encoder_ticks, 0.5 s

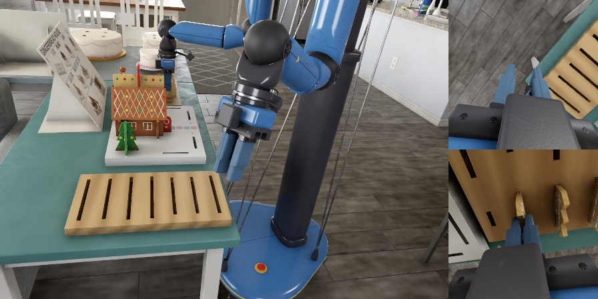R joints 32 -8 98 0 -90 -22, 341 -376 62, 0 0 -100, -17 -99 0, 7. L joints 35 -1 117 0 -96 -18, 413 448 217, 28 19 -94, 31 -94 -10, 26. Torso joints 782. Base. Camera 625 903 549, -35 -79 -50, -93 35 9
2407,1960,3162,2048,1021,1800,7,2446,2033,3382,2049,955,1849,26,782,0,0,2048

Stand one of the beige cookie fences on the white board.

2344,1922,3295,2048,927,1863,8,2447,2033,3381,2049,955,1848,26,782,0,0,2048
